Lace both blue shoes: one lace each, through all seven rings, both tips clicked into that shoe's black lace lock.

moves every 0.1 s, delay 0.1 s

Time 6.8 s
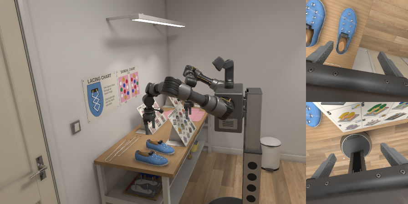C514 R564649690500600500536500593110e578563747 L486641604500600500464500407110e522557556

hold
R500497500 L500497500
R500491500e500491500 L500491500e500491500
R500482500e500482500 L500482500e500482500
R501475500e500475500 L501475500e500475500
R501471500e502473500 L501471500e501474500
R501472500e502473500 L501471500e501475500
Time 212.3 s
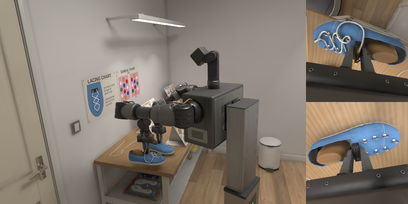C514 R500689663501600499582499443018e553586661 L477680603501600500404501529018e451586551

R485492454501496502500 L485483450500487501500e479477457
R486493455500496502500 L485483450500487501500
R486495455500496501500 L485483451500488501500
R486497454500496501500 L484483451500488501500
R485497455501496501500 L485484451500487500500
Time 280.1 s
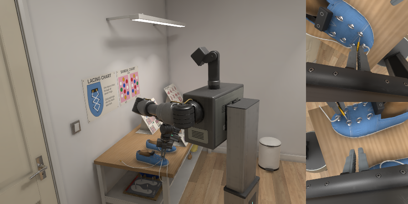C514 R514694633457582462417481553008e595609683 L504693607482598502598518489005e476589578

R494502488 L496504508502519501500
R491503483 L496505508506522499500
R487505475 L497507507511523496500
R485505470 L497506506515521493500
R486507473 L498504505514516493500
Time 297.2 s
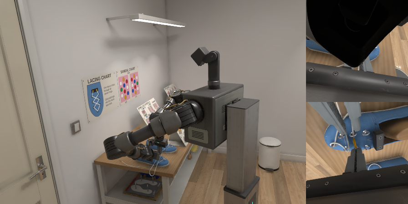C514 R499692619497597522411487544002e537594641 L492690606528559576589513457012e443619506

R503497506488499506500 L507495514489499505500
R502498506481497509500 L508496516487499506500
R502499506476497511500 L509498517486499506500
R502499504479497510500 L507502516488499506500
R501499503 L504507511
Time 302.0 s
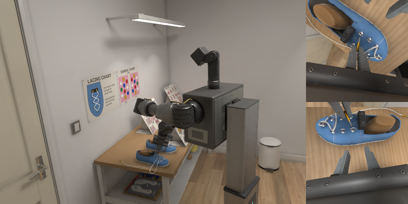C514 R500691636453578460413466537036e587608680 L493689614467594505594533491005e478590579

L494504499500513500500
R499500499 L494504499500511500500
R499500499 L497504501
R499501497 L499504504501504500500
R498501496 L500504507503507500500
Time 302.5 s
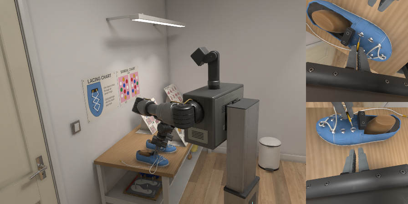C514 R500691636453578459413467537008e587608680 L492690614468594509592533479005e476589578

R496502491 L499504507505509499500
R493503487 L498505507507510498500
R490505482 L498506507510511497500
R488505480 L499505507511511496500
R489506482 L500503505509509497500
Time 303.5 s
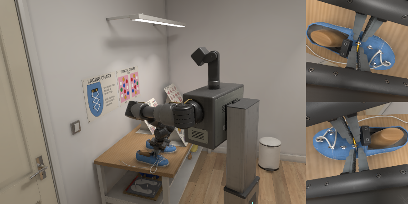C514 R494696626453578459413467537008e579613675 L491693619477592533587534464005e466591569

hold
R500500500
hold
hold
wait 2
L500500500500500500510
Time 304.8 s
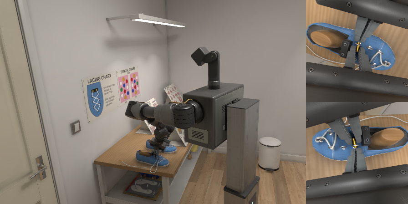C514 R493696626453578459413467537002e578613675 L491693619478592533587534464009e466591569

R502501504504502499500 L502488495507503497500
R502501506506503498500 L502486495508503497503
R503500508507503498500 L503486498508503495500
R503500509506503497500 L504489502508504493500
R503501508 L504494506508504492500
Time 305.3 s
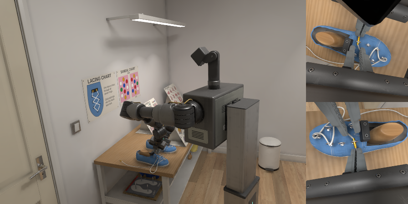C514 R494696628453581466414466538002e578612675 L492688618484589543587534464012e459589562

R501501507 L503497508508505491500
R500500506 L503498509509505490500
R499499505 L503498509509505490500
R498499505 L504498508509505490500
R499499505 L504497508510505490500
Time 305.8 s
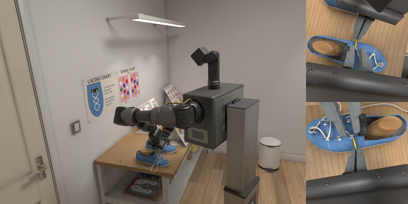C514 R495696632454583469414467538002e578611676 L494686622502583556589524461012e451593550

R501500506 L503497508510505490500
R503499507 L503497508510505490500
R505495504496501496500 L504499508509506490500
R508489500491502493500 L503502508509505491500
R510484497488502490500 L503506508506503494500
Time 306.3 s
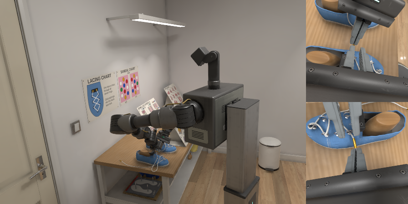C514 R496695634456583467413470540002e579610676 L496685626521571567588516456012e446601539

R511485496487502490500 L502509507
R507489498491502492500 L503507505
L502503502500500500487
R501499500
hold
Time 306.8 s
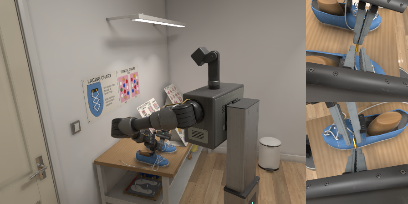C514 R499690633465583456412487546002e579607677 L497688628524568569588514455012e447607537

hold
R500500500 L500500500
hold
hold
hold
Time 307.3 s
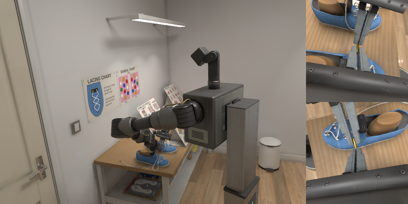C514 R499690633465583456412487545002e579607677 L497688628524568569588514455005e447606537

R500500499500500500515
hold
hold
hold
R501499502 L500499500
R503495510500499500500 L499493498500501501500e498491501
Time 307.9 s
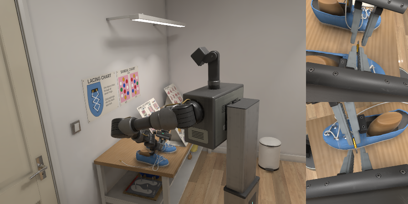C514 R499690633465583456412487545017e579607677 L497688628524568569588514455005e447606537

R501490517500497499500 L497487496499502501500
R483490510498493497500 L496483496498502502500
R461492495497488495500 L496483495498502502500
R446493484496486493500e423486448 L496484495498502502500
R444494481497487493500e418483435 L494485494499502502500
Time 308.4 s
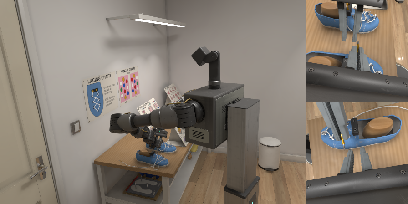C514 R491686636474582450407492535017e571603674 L496681627524570567587516453005e445600537

R451496479498489494500e429491426 L496482494498502502500
R460500478499491496500e442506421 L497478494498503504500
R474506482499495498500 L496470492495506507500
R487512489 L494464488493509510500
R497512496 L492454484488514515500
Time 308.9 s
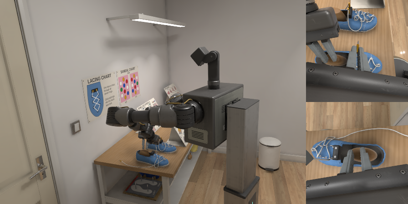C514 R471686626489582444402501521017e539602640 L493671623523575563582520446005e443589537

L491448481485518521500e517415518
L490444479483520524500
R501503501 L489445478482520524500
L491456482485516519500
L493468487489511514500
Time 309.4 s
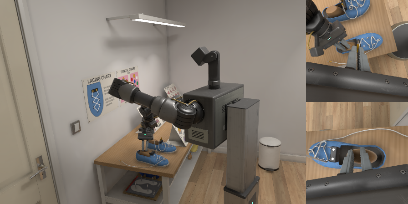C514 R471688626488582443402500521017e538605637 L488646613509592538553528420005e451552542

L496484493494506507500
L498493498497503503500
hold
hold
hold
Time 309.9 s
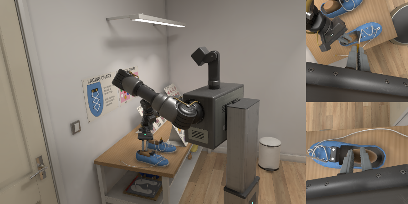C514 R471688626488582443402500521017e538605637 L487640611502595530544526414005e458541544

hold
R503494506
R508486513500500501519
R518484519500502504500
R529487521500504507500
R537490520500506511500e567506578 L501503504499501502500
R541491517500508515500e583522573 L498510511497504505500
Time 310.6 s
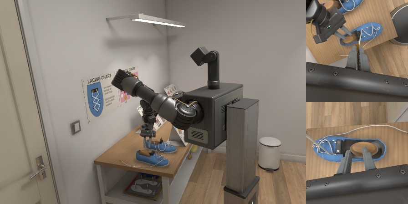C514 R477684631483581444403496524034e547599653 L486640611503595530545526414005e458541544

R544493515500509517500e592532561 L495518517495507508500
R545492515499510518500e594530547 L490527526492510512500
R546493514499510518500 L486536534489513515500
R538495510499508515500 L484540540487515518500
R527497506499506510500 L484541542487515519500e543545559
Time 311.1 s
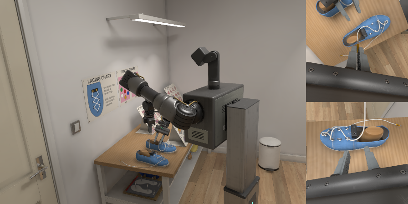C514 R497680639454573450412470537036e589611680 L483650621492597521529522407005e467546560

R513498502499503505500 L485542540488516520500e542557553
R504500500 L486543534488516519500e542564545
L497538513489514516500e533552530
L511529489492511513500e517537515
L521519470495507509500e501520503
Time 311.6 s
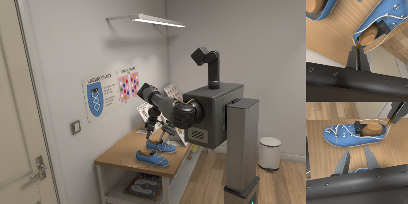C514 R504679640445568452418462542036e603614683 L478670637466594506500506400005e487571584

L524514464497505506500e498509500
L518514471498502503500
L510517482
L503513493
hold
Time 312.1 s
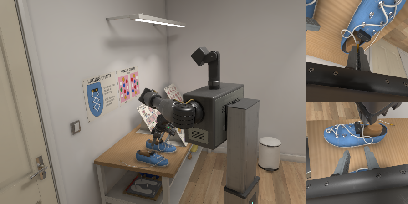C514 R505679640445568452417462542036e603614683 L486678624457590504492501400005e488577585

hold
hold
hold
hold
hold
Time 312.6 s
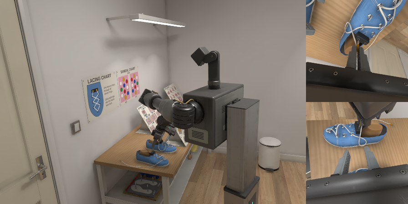C514 R505679640445568452417462542036e603614683 L486680624458590504492500400005e488578585

hold
hold
hold
L499502499499501501500
L498504499
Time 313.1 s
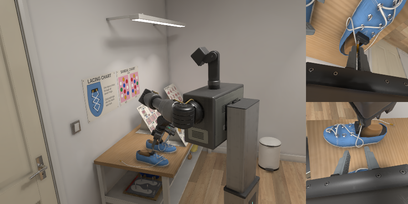C514 R505679640445568452417462542036e603614683 L486680624458590504492500400005e488578585

L499505500
L499505500
L500506500
L500507499
L500508499
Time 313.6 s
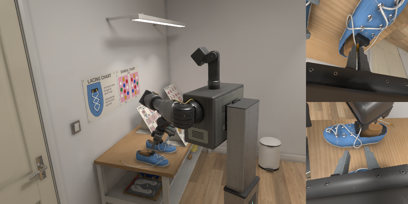C514 R505679640445568452417463542036e603614683 L486682624457590503491499400005e488580585

L500509499
L500510500
L500509500e498513499
L500508500e496514498
L500508499e495511497
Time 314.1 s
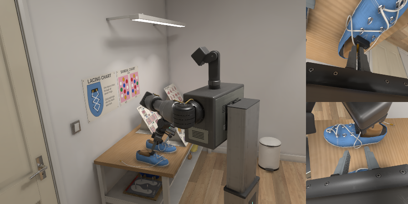C514 R505679640445568452417462542036e603614683 L486685624456590503491499400005e489583585

Le496508498
hold
L501502500
L501500500
L501498500
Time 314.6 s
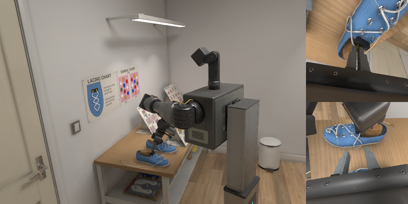C514 R505679640445568452417462542036e603614683 L486686624456590503491499400005e487586584

L501496500
hold
hold
hold
hold
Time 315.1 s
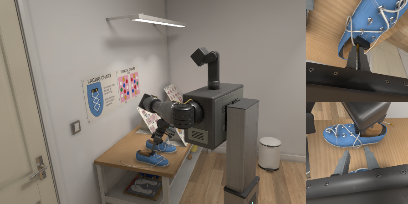C514 R504679640445568452417463542036e603614683 L486685624457590503491499400005e487585584

hold
L501502499
L501505499
L501506499
hold
L501502500
L501500500500500499510
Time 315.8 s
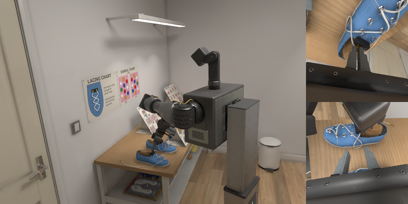C514 R505679640445568452417462542036e603614683 L486686624456590504491500400005e487586584

L501499500500500499508
hold
hold
L500498499
L502487499
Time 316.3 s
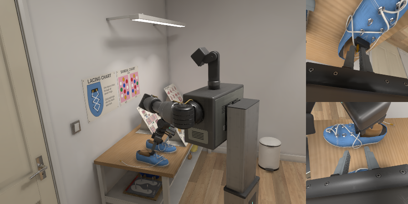C514 R505679640445568452417463542036e603614683 L486685624457590503491500400013e487586584

L503474499501499500500
L497467500506491499500
L486470501512482499513
L472486502519471497500e477485485
L462503503523464496500e474498483
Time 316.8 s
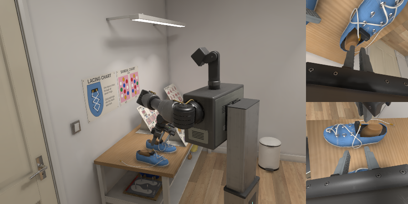C514 R505679640445568452417462542036e603614683 L485674624457590506502507400013e483578582

L457513503526459495500e470510479
L457515503527459495500
L457514504528459494500e466524472
L458512504527460492500e467527469
L458513503527460491500e470525469
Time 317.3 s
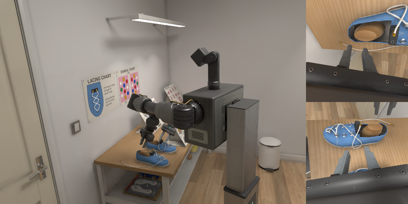C514 R505679640445568452417463542036e603614683 L465678626458589516562541433026e469582572

L457514502527460490500
L457514504528460490500
L458514504527460488500
L458513504527461487500
L457513503527461486500
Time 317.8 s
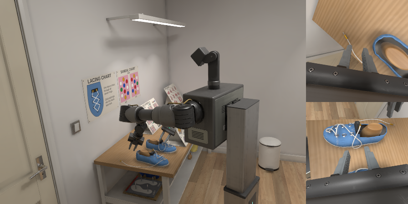C514 R505679640445568452417463542036e603614683 L445685628459587528591541508026e456595558

L458515503527462486500
L460516503526464486500
L472519503519475490500
L485520502511487495500
L497515502
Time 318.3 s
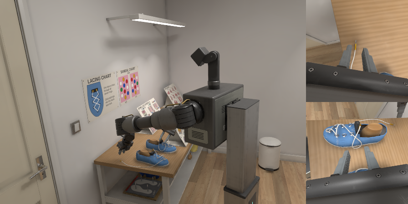C514 R505679640445568452417463542036e603614683 L426691630459583537573506568026e452608546

L500506501502499500500
hold
hold
hold
L498509503500499500495
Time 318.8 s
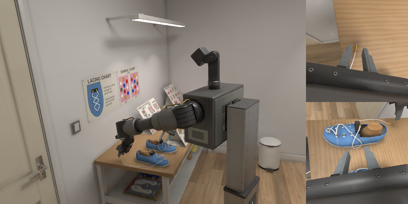C514 R505679640445568452417462542036e603614683 L424696630458582540569500573026e453611546

L495517506500498500500
L494525508499497500500
L493526507500497500500
L496523505500498500500
L498517501
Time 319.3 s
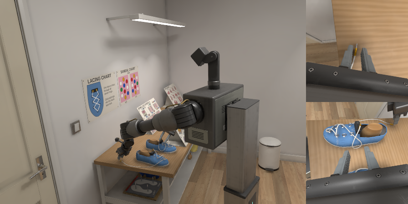C514 R505679640445568452417463542036e603614683 L422704633457582538566500575021e459617552

hold
L500503499500500500479
L500501500500500500500
hold
hold
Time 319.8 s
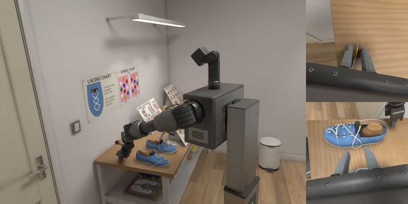C514 R505679640445568452417462542036e603614683 L421708633457582538566500575020e462620554

hold
hold
hold
hold
L500487499
R500500498500500500480 L503474496498502500500
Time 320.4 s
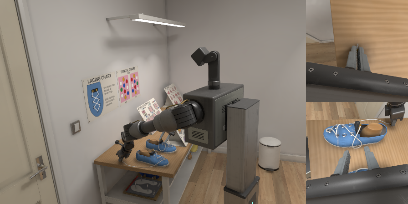C514 R505679640445568452417462542036e603614683 L421708633457582538566500575005e462620554

R498503488497499499500 L516468482492510500500
R497506475494499498500 L534475465485520499500
R496509463490499496500 L546483451481527498500
R496510457489498495500 L549489446479529497500e479472476
R495511456488498495500 L550494443479530497500
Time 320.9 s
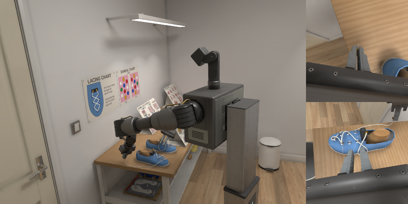C514 R503682630448565445416469544016e600618681 L434697619466589532583512554005e450608543

R495511457489498496500 L550495443480531496500
R495509460490499496500 L550496443482530495500
R494507461491499497500 L551495444485530495500
R493506464492499497500 L553495448491530494500
R494507466493499497500e484512486 L554493455498530493500
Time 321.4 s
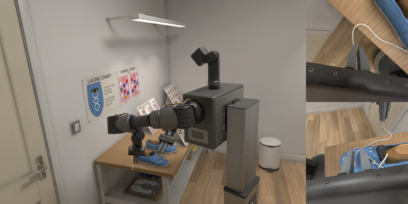C514 R500686610453558433413483546016e591627674 L458694592483597518599516503005e443599533

R493506467493499497500 L558491466507530492500
R494506468494499497500 L560489476514529490500
R494505472495499498500 L557488490517525490500e495512457
R495503479496499499500 L550489502515520492500
R498502488 L536493514510512495500
